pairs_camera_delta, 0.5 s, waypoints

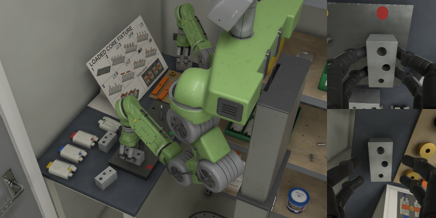R 100 -254 2098, 1 72 70, -19 69 -70, 61, tips 18 -39 146, 18 38 147, -18 38 147, -18 -38 147. L -120 176 1669, 2 71 70, -45 63 -63, 33, tips 18 24 146, 18 -25 146, -18 -25 146, -18 25 146. Base. Camera 1355, -2 -71 -70

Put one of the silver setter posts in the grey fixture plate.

R: grip=+1 thumb thumb_x=+0 thumb_y=+0 thumb_z=+0 index index_x=+0 index_y=+0 index_z=+0 middle middle_x=+0 middle_y=+0 middle_z=+0 ring ring_x=+0 ring_y=+0 ring_z=+0 | L: position x=+0 y=+8 z=+7 grip=-15 thumb thumb_x=+0 thumb_y=-25 thumb_z=-10 index index_x=+0 index_y=+34 index_z=-15 middle middle_x=+0 middle_y=+34 middle_z=-15 ring ring_x=+0 ring_y=-35 ring_z=-16 | base forward=+0 left=+0 turn_left=+0.0
